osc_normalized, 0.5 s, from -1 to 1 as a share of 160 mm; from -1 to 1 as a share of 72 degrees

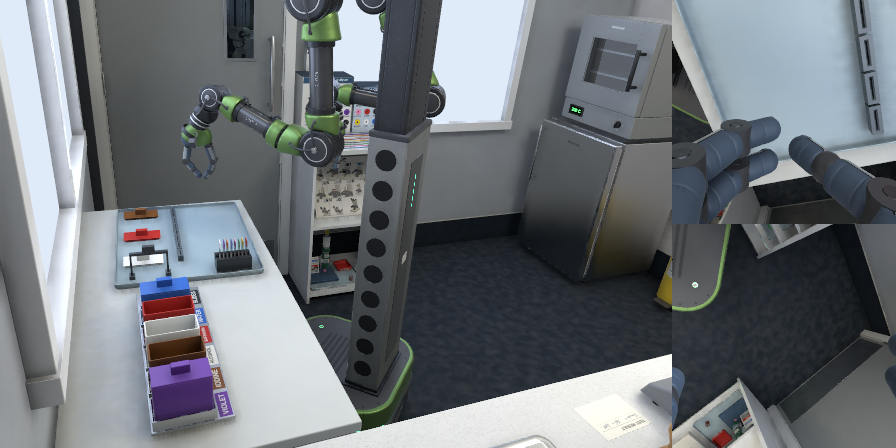R 224 -174 128, 35 18 -92, 87 31 39, 126, tips 0 -75 146, 12 74 147, -12 74 147. L 411 252 158, -10 -4 -99, 92 38 -11, 6, tips 0 12 145, 12 -11 147, -12 -11 146. Base. Camera -552 1527 746, 34 -84 -43, -91 -40 7

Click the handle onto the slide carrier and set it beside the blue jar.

[0.002, -0.001, -0.001, 0.000, 0.000, 0.000, -1.00, 0.000, 0.000, 0.000, 0.000, 0.000, 0.000, 0.000, 0.000, 0.000, -0.049, 0.189, 0.066, 0.014, 0.008, 0.132, 0.63, 0.000, 0.056, 0.000, 0.000, -0.059, 0.000, 0.000, -0.061, 0.001, 0.000, 0.000, 0.000]
